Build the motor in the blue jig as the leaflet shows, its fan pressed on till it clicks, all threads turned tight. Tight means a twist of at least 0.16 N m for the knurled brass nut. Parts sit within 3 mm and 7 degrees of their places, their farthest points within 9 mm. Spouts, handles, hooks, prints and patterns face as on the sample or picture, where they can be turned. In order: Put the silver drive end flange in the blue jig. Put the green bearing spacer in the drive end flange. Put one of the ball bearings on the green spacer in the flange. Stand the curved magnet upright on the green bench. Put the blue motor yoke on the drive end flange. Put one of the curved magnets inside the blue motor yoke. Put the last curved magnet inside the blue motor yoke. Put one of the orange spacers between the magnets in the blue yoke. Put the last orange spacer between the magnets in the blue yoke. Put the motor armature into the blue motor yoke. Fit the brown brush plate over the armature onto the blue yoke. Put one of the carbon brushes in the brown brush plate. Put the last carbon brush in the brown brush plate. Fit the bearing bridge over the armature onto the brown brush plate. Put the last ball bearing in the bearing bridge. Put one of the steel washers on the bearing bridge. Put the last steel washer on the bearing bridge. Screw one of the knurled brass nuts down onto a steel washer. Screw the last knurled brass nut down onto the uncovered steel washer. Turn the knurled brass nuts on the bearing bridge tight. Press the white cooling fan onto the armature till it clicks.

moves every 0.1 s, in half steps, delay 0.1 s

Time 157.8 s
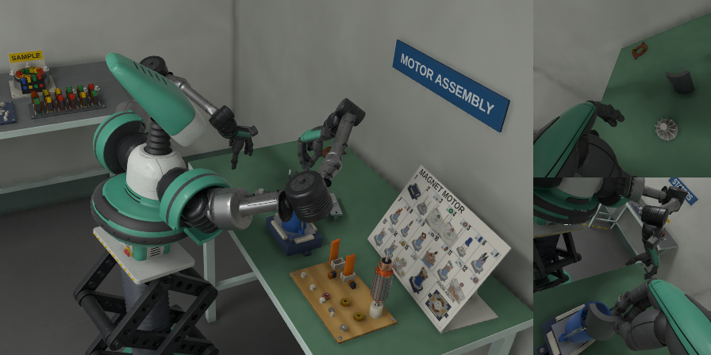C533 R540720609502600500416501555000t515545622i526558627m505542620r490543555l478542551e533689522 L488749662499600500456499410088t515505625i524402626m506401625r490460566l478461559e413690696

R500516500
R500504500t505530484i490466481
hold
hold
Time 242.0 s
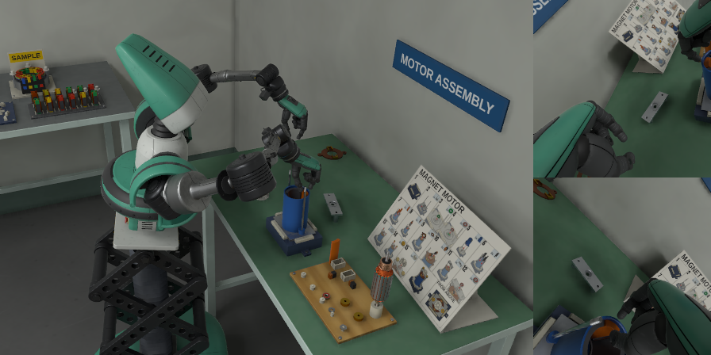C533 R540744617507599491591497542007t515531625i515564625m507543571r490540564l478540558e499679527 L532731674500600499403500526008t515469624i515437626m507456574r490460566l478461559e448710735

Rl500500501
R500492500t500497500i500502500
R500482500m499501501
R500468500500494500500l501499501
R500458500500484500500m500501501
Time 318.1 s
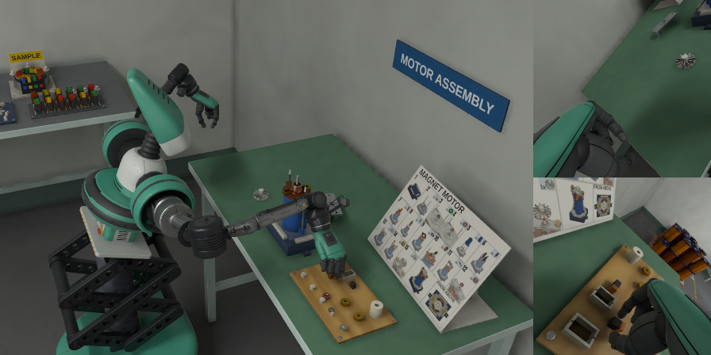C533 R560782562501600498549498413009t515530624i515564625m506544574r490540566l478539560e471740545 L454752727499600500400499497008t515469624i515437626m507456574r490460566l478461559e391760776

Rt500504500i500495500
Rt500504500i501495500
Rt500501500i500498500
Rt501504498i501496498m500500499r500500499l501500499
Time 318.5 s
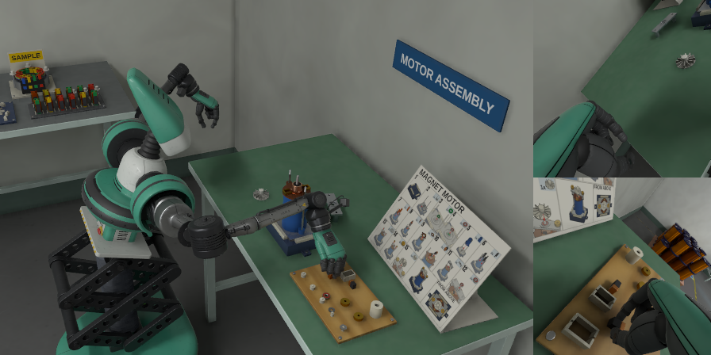C533 R560782562501600498549498413002t515535625i516560626m506544574r490540566l478539560e471740545 L454752727499600500400499497008t515469624i515437626m507456574r490460566l478461559e391760776

Rt501509497i501492497m500500497r500500497l501500497
Rt501512496i502489496
Rm500500497r500500497l501500497
Rm500500497r500500497
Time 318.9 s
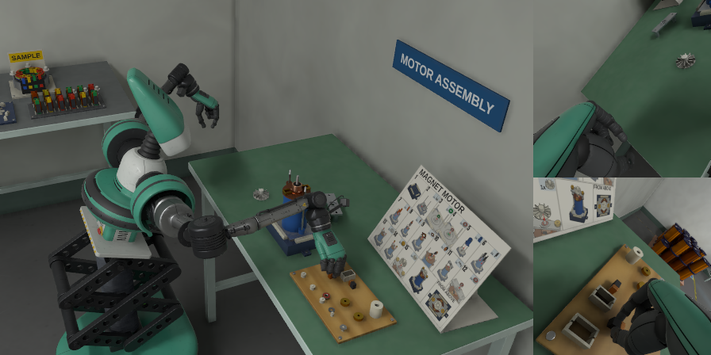C533 R560782562501600498549498413000t515536624i516558625m506544572r490540564l479539557e471740545 L454752727499600500400499497008t515469624i515437626m507456574r490460566l478461559e391760776

Rm500500497r500500497l500500498
Rm500500497r500500497l500500498
hold
R500498500m500500497r500501497l500501498
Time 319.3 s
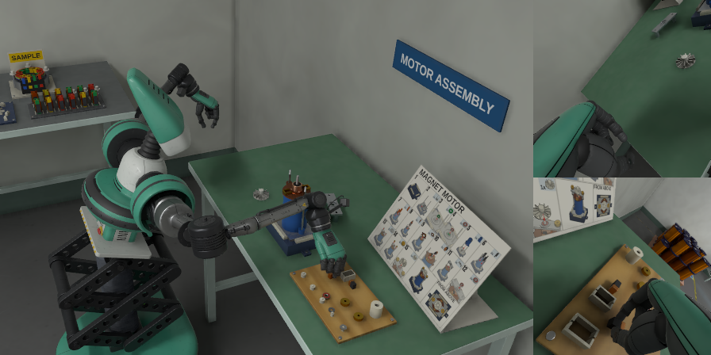C533 R560782562501600498549498413000t515536624i516558625m506544568r490540560l479539554e471740545 L454752727499600500400499497008t515469624i515437626m507456574r490460566l478461559e391760776

R500488500
R500474500m500500497l500501498
R500452498m500500497r500501498
R500432498500502500500
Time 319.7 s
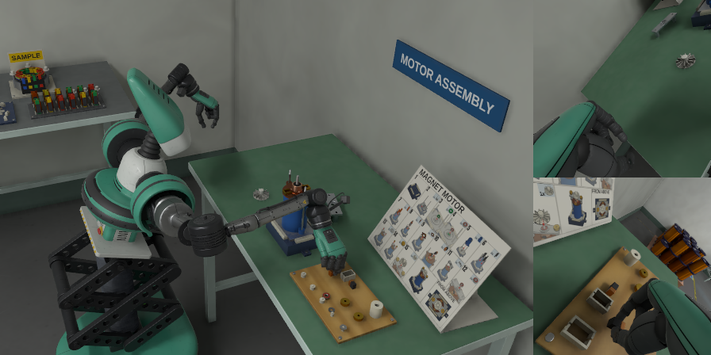C533 R560778562501600498549498413000t515536624i516558625m506544565r490541558l478541552e470738546 L454752727499600500400499497008t515469624i515437626m507456574r490460566l478461559e391760776

R498410498m500501498r499501499l500501499
R496398501498502500500
R485394509498504500500
R474402523500504500500t502510497r500502499
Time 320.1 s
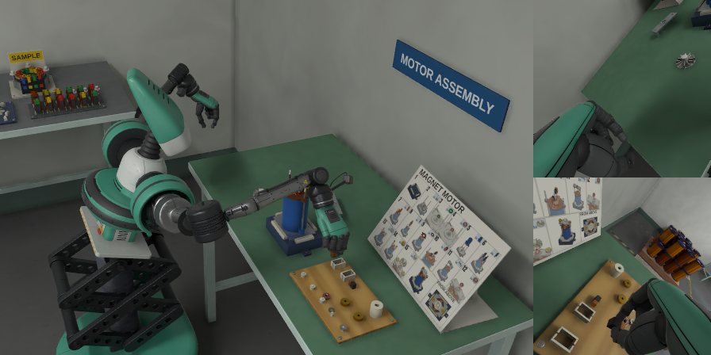C533 R559759563501600498548498412001t515536624i516558625m506545562r490541556l478542551e470730549 L454752727499600500400499497008t515469624i515437626m507456574r490460566l478461559e391760776

R453420542500504500500e477450519
R435440555e459440520
R423460566500502500500e445434523
R418476571500504502500e449446520
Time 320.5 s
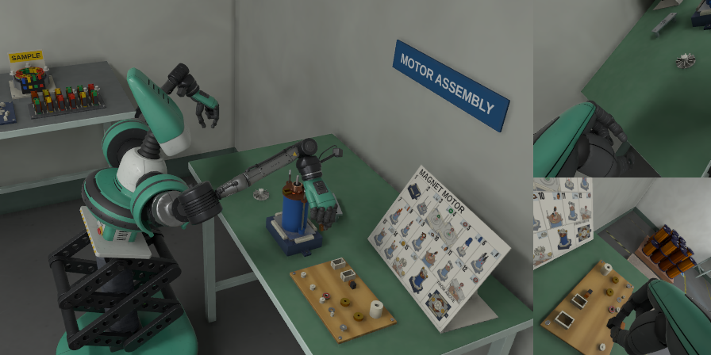C533 R548743573501600498545497411001t516536624i516558625m506545562r490543556l478542551e465718554 L454752727499600500400499497008t515469624i515437626m507456574r490460566l478461559e391760776

R420480573500504502500e460462516
R425480574500504502500e473470518
R432476580
R443472584500504502500
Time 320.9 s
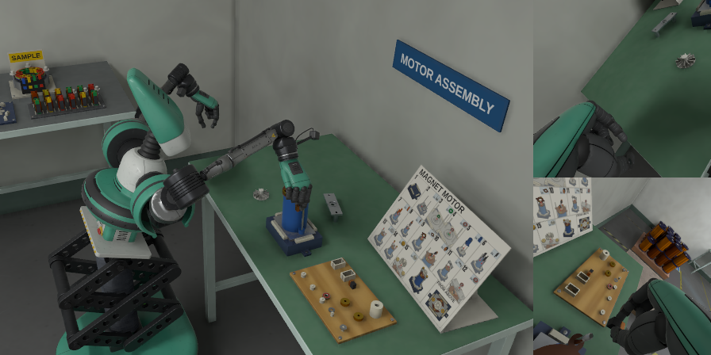C533 R532739589501600497543497410001t516536624i516558625m506545562r490543556l478542551e456709558 L454752727499600500400499497008t515469624i515437626m507456574r490460566l478461559e391760776

R462468585e509470545
R481470579502502502500
R494490552502502502500
R498510523
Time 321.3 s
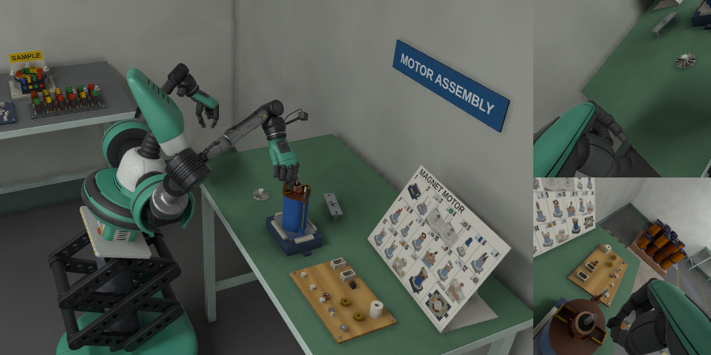C533 R525733606501600497541497409001t516536624i516558625m506545562r490543556l478542551e456702567 L454752727499600500400499497008t515469624i515437626m507456574r490460566l478461559e391760776

R499512504
hold
hold
R500500500
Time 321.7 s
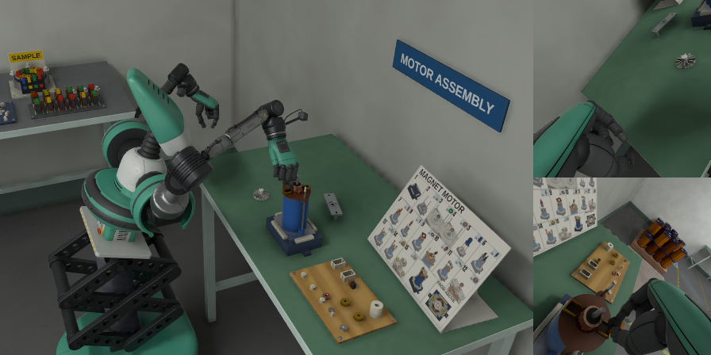C533 R525735608500600498541498409001t516536624i516558625m506545562r490543556l478542551e457702569 L454752727499600500400499497008t515469624i515437626m507456574r490460566l478461559e391760776

hold
hold
R502502502498500500500
R505506505
R505508507496500501500
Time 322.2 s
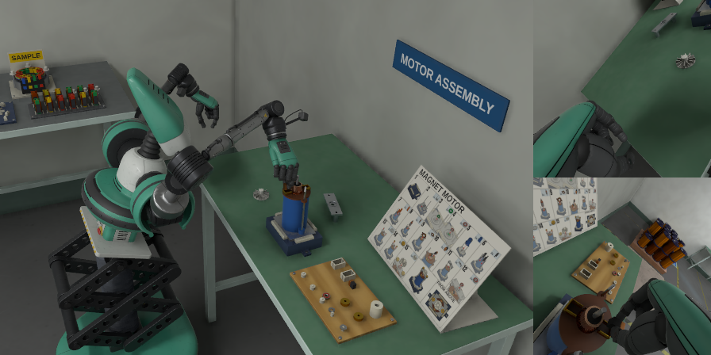C533 R525735608500600497541497409001t516536624i516558625m506545562r490543556l478542551e458702569 L454752727499600500400499497008t515469624i515437626m507456574r490460566l478461559e391760776

R505510507494502501500
R505510507
R503512504498500500500
R500512502
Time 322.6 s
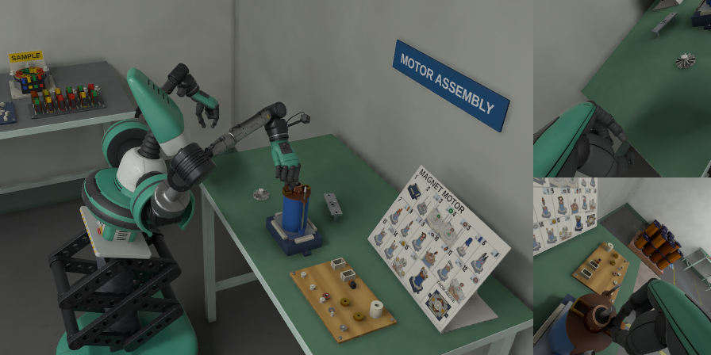C533 R526738610500600494540495409001t516536624i516558625m506545562r490543556l478542551e459701572 L454752727499600500400499497008t515469624i515437626m507456574r490460566l478461559e391760776

R500512500
R500508500
R500506500
hold
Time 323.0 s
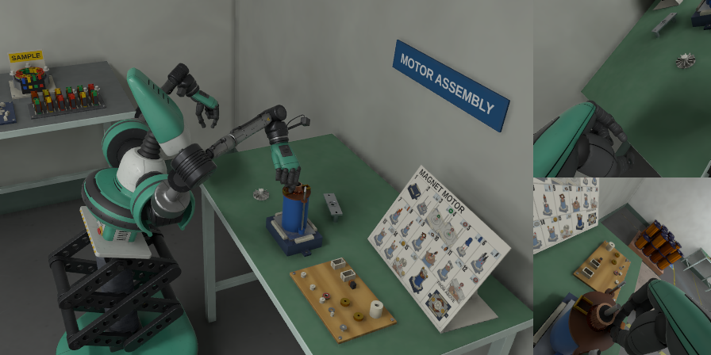C533 R527740610500600494541495409001t516536624i516558625m506545562r490543556l478542551e460701572 L454752727499600500400499497008t515469624i515437626m507456574r490460566l478461559e391760776

hold
Rt501508498i501493498
Rt500503499i500497499
Rt500499500i500501500
Rt500498500i500501500
Rt500498500i500502500
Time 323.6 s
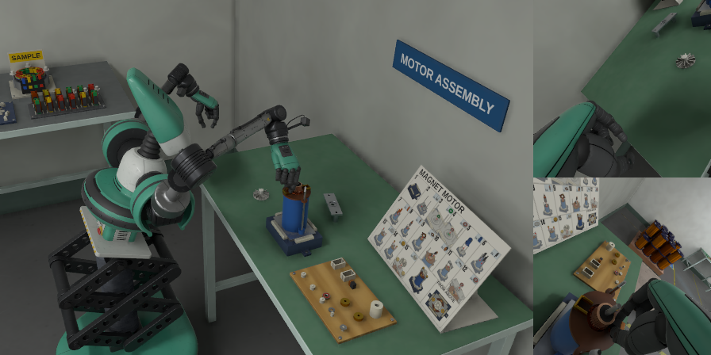C533 R527740610500600494541495409002t515535624i516559625m506545562r490543556l478542551e460701572 L454752727499600500400499497008t515469624i515437626m507456574r490460566l478461559e391760776

Rt500498500i499503500
Rt500496500i499504500
Ri500504500
Ri500502500m500500501
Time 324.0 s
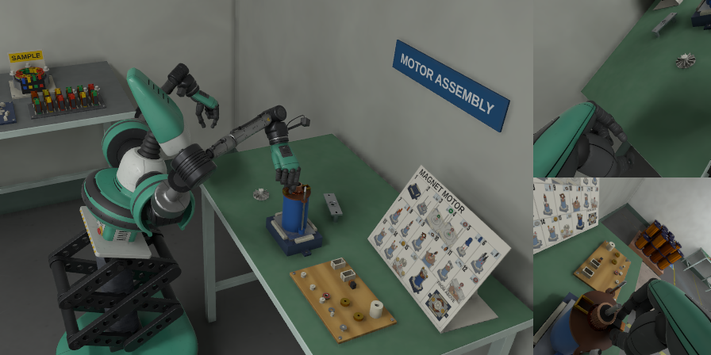C533 R527740610499600494541495409007t515532624i515562625m506545562r490543556l478542551e460701572 L454752727499600500400499497008t515469624i515437626m507456574r490460566l478461559e391760776

Rm500500502r500499502l500499501
Rt500499500m500498507r500498506l501498505
Rm500499505r500498504l500499504
Rm500499507r500498506l501498504
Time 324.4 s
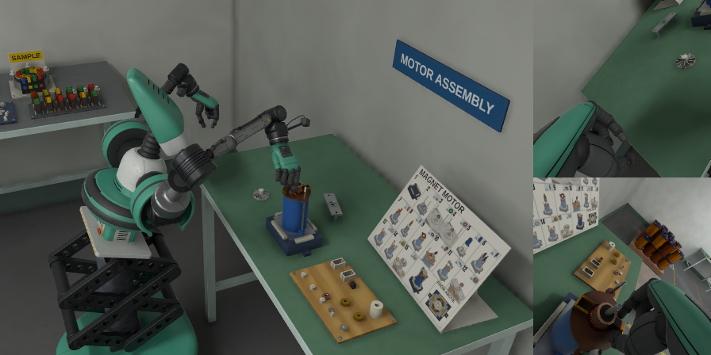C533 R527740610499600494541495409009t515530624i516564625m506544565r490542558l478540553e460701572 L454752727499600500400499497008t515469624i515437626m507456574r490460566l478461559e391760776

Rm500500505r500499505l501498503
Rm500500505l501499503
Rr500500502
R500488498r500500501
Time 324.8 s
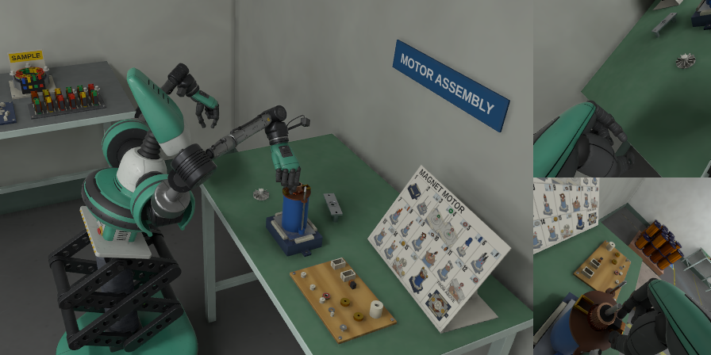C533 R527740610499600494541495409009t515529624i516564625m507543573r490540565l479538558e460701572 L454752727499600500400499497008t515469624i515437626m507456574r490460566l478461559e391760776

R498478500500498500500r500500501l500501501
R498474509500488500500
R499476515500476500500
R500484520502468500500
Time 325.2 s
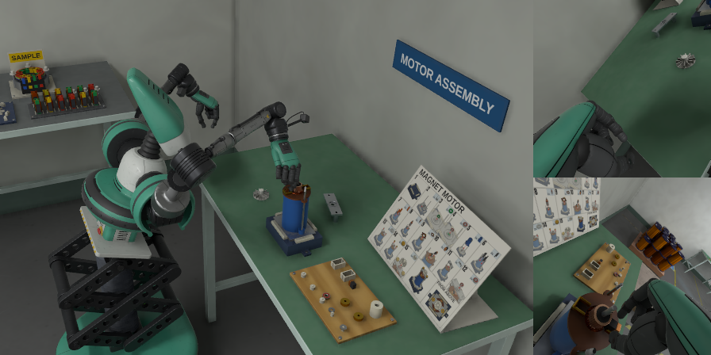C533 R526737610500600494544495410010t515529624i516564625m507543574r490540566l479539559e459701572 L454752727499600500400499497008t515469624i515437626m507456574r490460566l478461559e391760776

R500494520502464502500
R500500518502462502500
R499506515502462500500
R498510511502462500500
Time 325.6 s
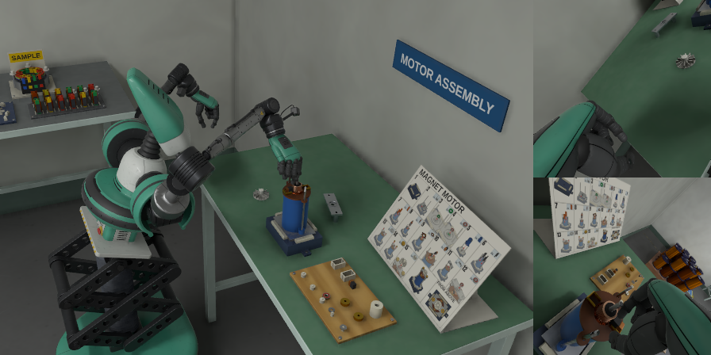C533 R526735615500600495565496424010t515529624i516564625m507543574r490540566l479539559e458702569 L454752727499600500400499497008t515469624i515437626m507456574r490460566l478461559e391760776

R500514508502462500500
R500522508502462502500
R502528510503462504500
R504536509501462504500
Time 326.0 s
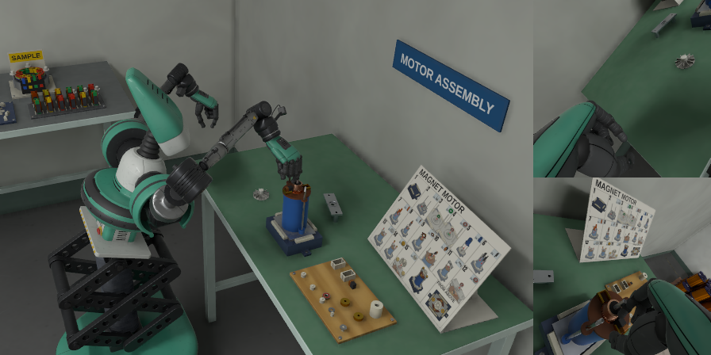C533 R526735616503600496584496445010t515529624i515565625m507544574r490540566l479539559e458707561 L454752727499600500400499498008t515469624i515437626m507456574r490460566l478461559e391760776

R503544507501462506500i500500501
R504554509502460508500
R506562511500460510500i500501502
R507572515500458512500
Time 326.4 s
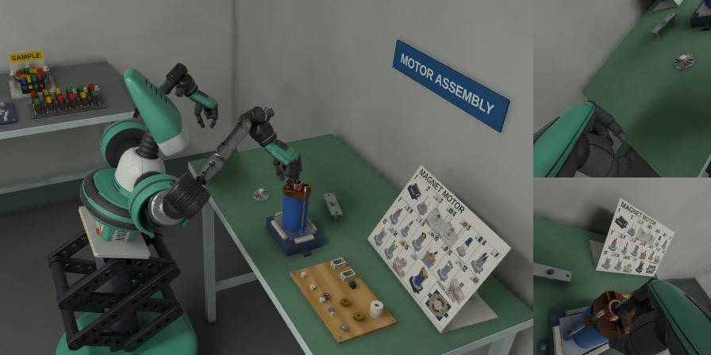C533 R526736615507600498595493469009t515529624i515564624m507544574r490540566l479539559e458714553 L453751726500600500400500498008t515469624i515437626m507456574r490460566l478461559e391760776

R511506506498500502500t500497500i500505503 L511506506 B500500500
Ri499506504
Rt500498500i499507503
Ri500505501
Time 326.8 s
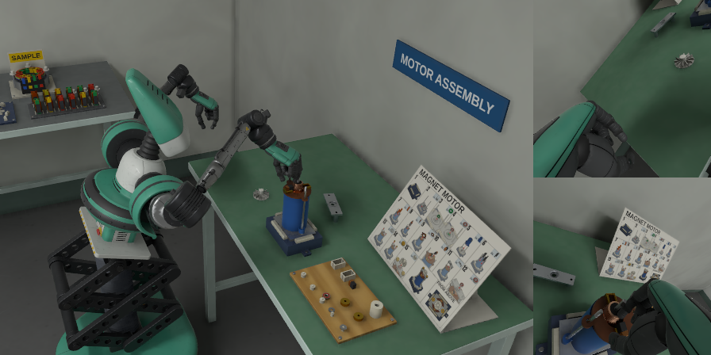C533 R527735615510600499596490474012t515527624i515565626m507544574r490540566l479539559e458717551 L455753727499600500400499498008t515469624i515437626m507456574r490460566l478461559e391760776

hold
R505512505499498504500i500503500
R505510505i501503500
R503508504
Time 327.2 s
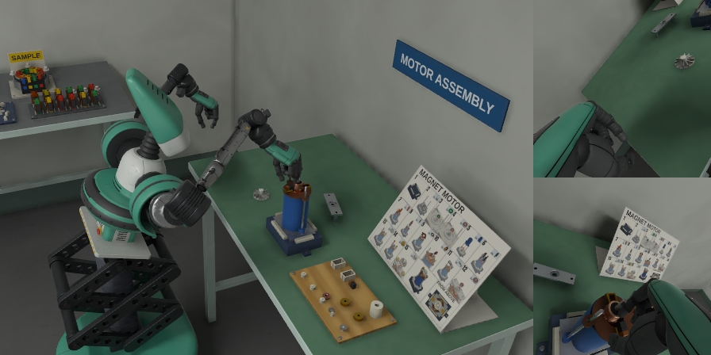C533 R527735615509600499596491474014t515526624i515567626m507544574r490540566l479539559e458717551 L454752726499600500400499498008t515469624i515437626m507456574r490460566l478461559e391760776

R502506502 L502500502
R502504502
R502504502
R502504500
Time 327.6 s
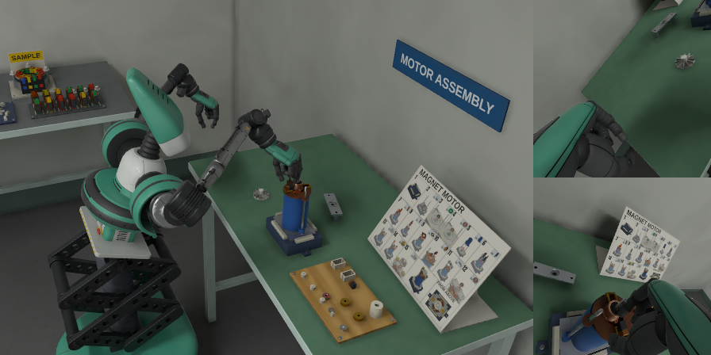C533 R526735615508600498596492474014t515526624i515568626m507544574r490540566l479539559e458717551 L454752726499600500400499498008t515469624i515437626m507456574r490460566l478461559e391760776

R500502500i501502500
R500502500
hold
R498502502i500501500
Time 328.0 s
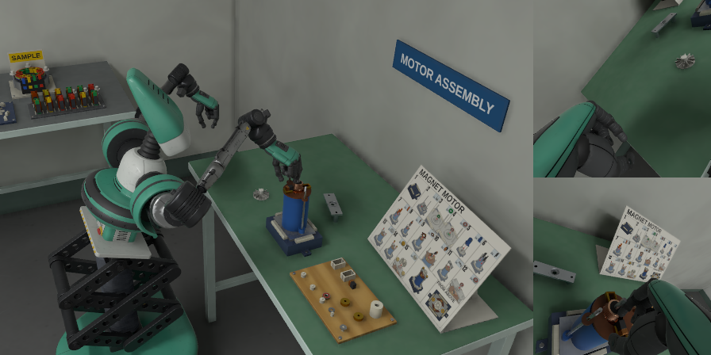C533 R526735614508600498596492475014t515526624i515568626m507544574r490540566l479539559e458718551 L454752727499600500400499498008t515469624i515437626m507456574r490460566l478461559e391760776

R494500503
R493500503
R493498503i500499500
R491498504
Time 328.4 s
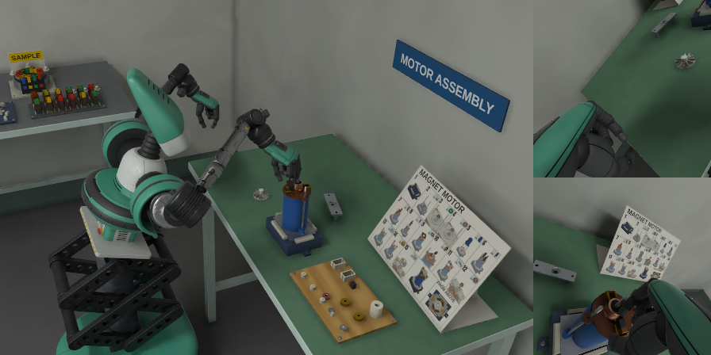C533 R525735615507600498596493475015t515526624i515570626m507544574r490540566l479539559e458717550 L455752727499600500400499498008t515469624i515437626m507456574r490460566l478461559e391760776

R489488504i500498499
R488474502i500498499
R490462502i500499500
R490458502
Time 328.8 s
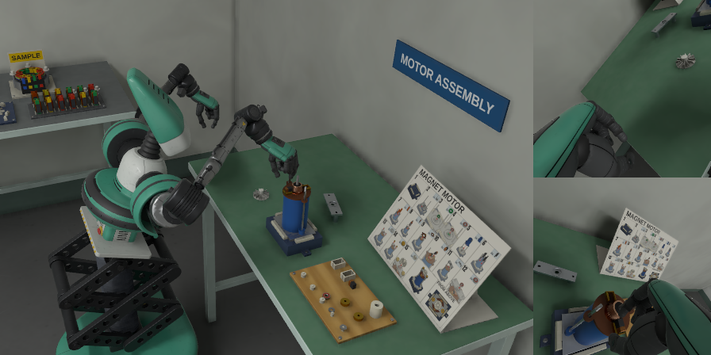C533 R523731615507600498596493475014t515526624i515567625m507544574r490540566l479539559e456716551 L455752727499600500400499498008t515469624i515437626m507456574r490460566l478461559e391760776

R492460502
R494468501
R496480501
hold
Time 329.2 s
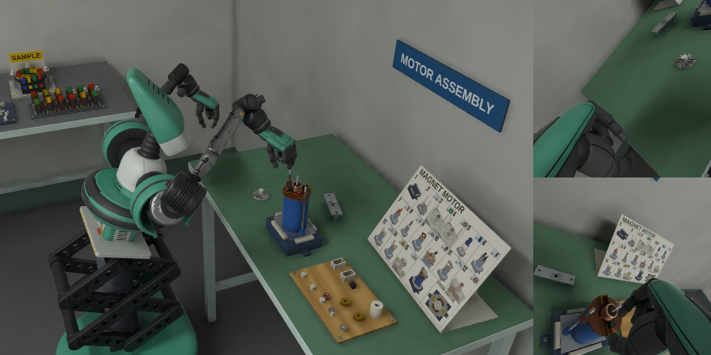C533 R521724616507600498597493475014t515526624i515567625m507544574r490540566l479539559e455712554 L454752727499600500400499498008t515469624i515437626m507456574r490460566l478461559e391760776

hold
hold
R498492498e497494496 L498492498e498494498
R495476497502500498500e489474496 L496478499e497482494
R493458495e481450496 L495460497502500498500e492466491
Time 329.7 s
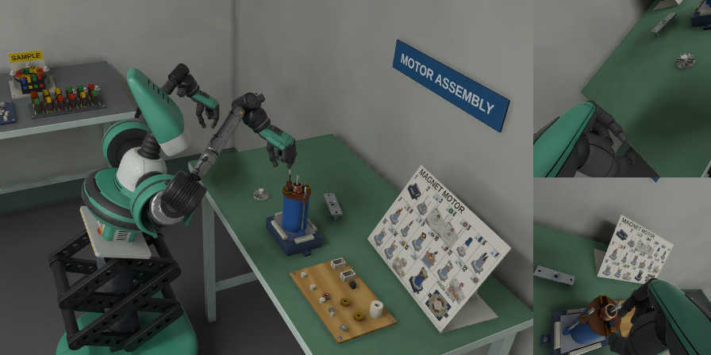C533 R521723616507600498597493475014t515526624i515567625m507544574r490540566l479539559e454711554 L454752727499600500400499498008t515469624i515437626m507456574r490460566l478461559e391759776

R493446495e479436498 L495448497e492454489
R495442497e482432503 L496442499e494450489
R500452500500500500500e484438503 L500450500e490452490
R505460503e488442500 L502458502e486456491
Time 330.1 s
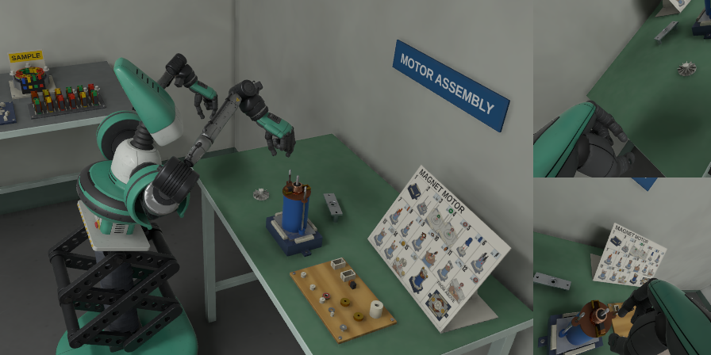C533 R519711615508600499596492475014t515526624i515567625m507544574r490540566l479539559e450699554 L453740726500600500400500498008t515469624i515437626m507456574r490460566l478461559e390750774

R504462501e490444500 L502462502e484456491
R502462502e490444502 L502462502e484458491
R502470502e492448502 L502470502e482460491
R505482503498500502500e496454499 L504482501498500502500e478468494
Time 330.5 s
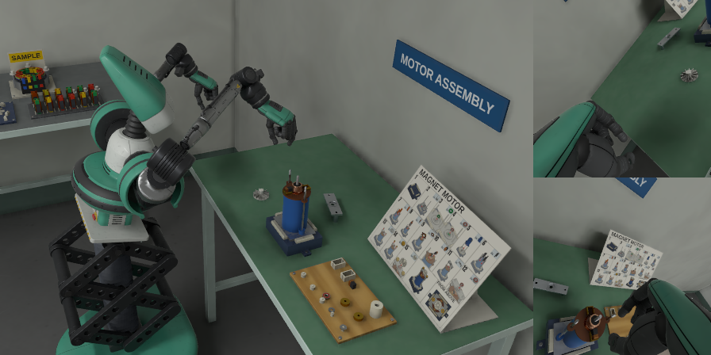C533 R520702615508600499596492475014t515526624i515567625m507544574r490540566l479539559e447686554 L454732726500600500400500498008t515469624i515437626m507456574r490460566l478461559e387741772

R505498503 L504496501
R504504501
hold
hold
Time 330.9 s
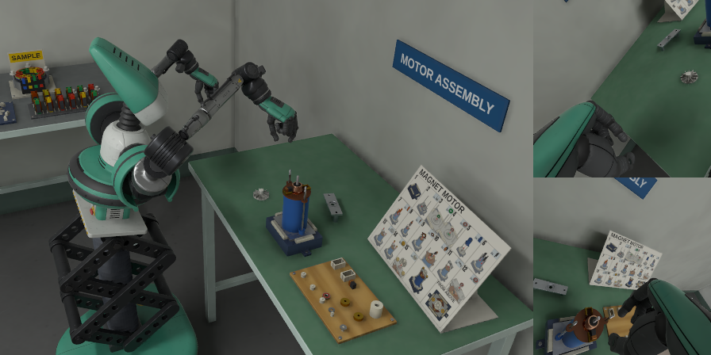C533 R521701616507600498597493475014t515526624i515567625m507544574r490540566l479539559e447680555 L454730727499600500400499498008t515469624i515437626m507456574r490460566l478461559e384737771

hold
B500498499
L498498500 B500489497
B500476494
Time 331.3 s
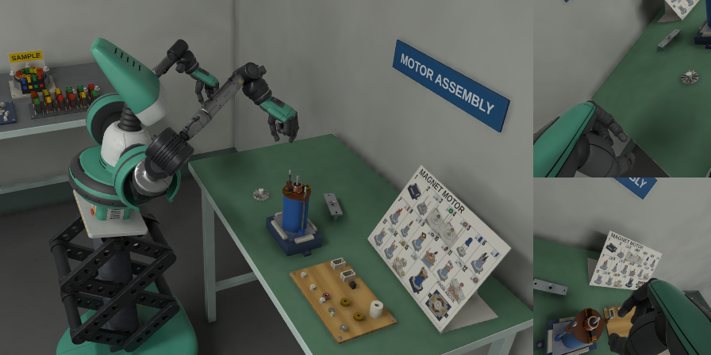C533 R521701616507600498596493475014t515526624i515567625m507544574r490540566l479539559e447681554 L455730726499600499400499498008t515469624i515437626m507456574r490460566l478461559e385737771

B500467492
B501467492
B501478495
hold
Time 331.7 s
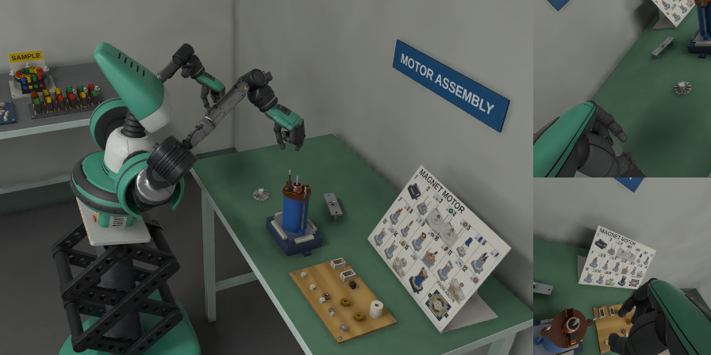C533 R526701601507600498596493473014t515526624i515567625m507544574r490540566l479539559e451681542 L462730713499600500400499500008t515469624i515437626m507456574r490460566l478461559e393737760

hold
R489492518
hold
hold
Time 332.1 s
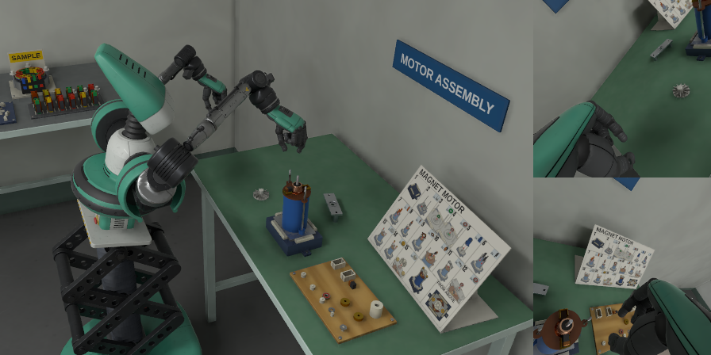C533 R526700601507600497596492473014t515526624i515567625m507544574r490540566l479539559e451681541 L462730714499600499400499500008t515469624i515437626m507456574r490460566l478461559e394737759

hold
hold
hold
hold
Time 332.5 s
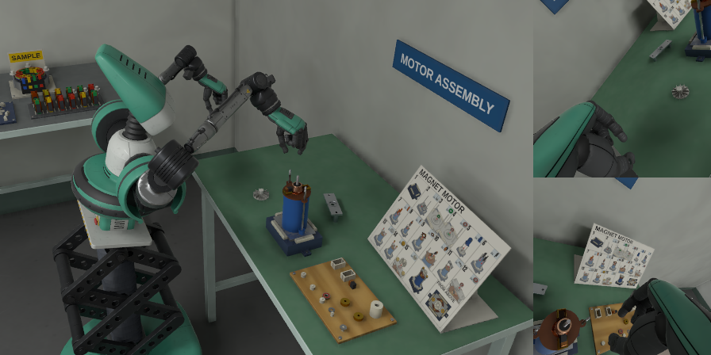C533 R527701599507600498596493472014t515526624i515567625m507544574r490540566l479539559e452681540 L463730712499600500400499500008t515469624i515437626m507456574r490460566l478461559e394737758

hold
R507510493498498500500t500501500i500498500
R515524485498494500500t501506499i501493499m500500499r500500499l500500499
R528544474494488501500t500502500i500497500m499500500r500501500l501500500
